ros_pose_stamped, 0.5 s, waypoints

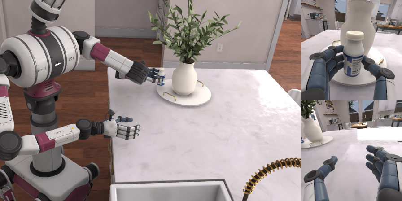R 526 127 100, 51 86 -9, 86 -51 -2, 69, tips 0 -44 145, 23 43 147, 0 42 146, -23 43 147. L 312 640 92, 75 65 -8, 65 -76 0, 34, tips 0 29 144, 23 -25 146, 0 -23 146, -23 -23 146. Camera 1357 -950 1032, -49 71 -50, 79 60 8
right_pose: {position: {x: 0.5258, y: 0.1270, z: 0.1002}, orientation: {x: -0.644, y: -0.360, z: -0.582, w: 0.340}}
right_gripper: {position: 0.0687}
right_thumb: {thumb_x: 0.0000, thumb_y: -0.0441, thumb_z: 0.1451}
right_index: {index_x: 0.0230, index_y: 0.0425, index_z: 0.1466}
right_middle: {middle_x: 0.0000, middle_y: 0.0423, middle_z: 0.1463}
right_ring: {ring_x: -0.0230, ring_y: 0.0428, ring_z: 0.1468}
left_pose: {position: {x: 0.3122, y: 0.6399, z: 0.0916}, orientation: {x: -0.689, y: -0.258, z: -0.636, w: 0.234}}
left_gripper: {position: 0.0343}
left_thumb: {thumb_x: 0.0000, thumb_y: 0.0293, thumb_z: 0.1443}
left_index: {index_x: 0.0230, index_y: -0.0252, index_z: 0.1464}
left_middle: {middle_x: 0.0000, middle_y: -0.0227, middle_z: 0.1464}
left_ring: {ring_x: -0.0230, ring_y: -0.0233, ring_z: 0.1462}

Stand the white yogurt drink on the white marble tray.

right_pose: {position: {x: 0.5259, y: 0.1268, z: 0.1001}, orientation: {x: -0.644, y: -0.360, z: -0.583, w: 0.340}}
right_gripper: {position: 0.0698}
right_thumb: {thumb_x: 0.0000, thumb_y: -0.0451, thumb_z: 0.1447}
right_index: {index_x: 0.0230, index_y: 0.0424, index_z: 0.1465}
right_middle: {middle_x: 0.0000, middle_y: 0.0418, middle_z: 0.1462}
right_ring: {ring_x: -0.0230, ring_y: 0.0424, ring_z: 0.1468}
left_pose: {position: {x: 0.3220, y: 0.6467, z: 0.0837}, orientation: {x: -0.689, y: -0.259, z: -0.635, w: 0.235}}
left_gripper: {position: 0.0197}
left_thumb: {thumb_x: 0.0000, thumb_y: 0.0109, thumb_z: 0.1390}
left_index: {index_x: 0.0230, index_y: -0.0149, index_z: 0.1439}
left_middle: {middle_x: 0.0000, middle_y: -0.0139, middle_z: 0.1439}
left_ring: {ring_x: -0.0230, ring_y: -0.0138, ring_z: 0.1438}
